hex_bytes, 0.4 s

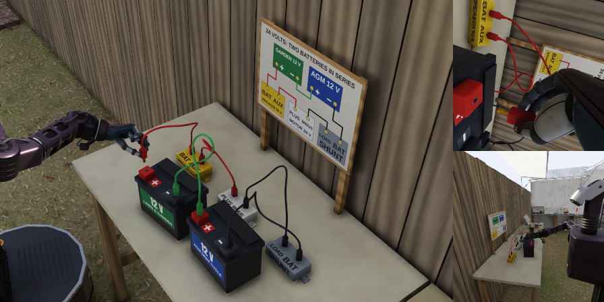R -253 1076 1253, 71 50 -50, 59 -2 81, 12, tips 12 28 104, 20 52 105, 5 52 105, -9 35 47, -18 35 43. Base. Camera 2115, 0 65 76, 100 0 0

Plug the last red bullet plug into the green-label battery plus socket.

90F8018B87E3817830FF08138007FF8008008008008008007FC8117F1800800800800800800
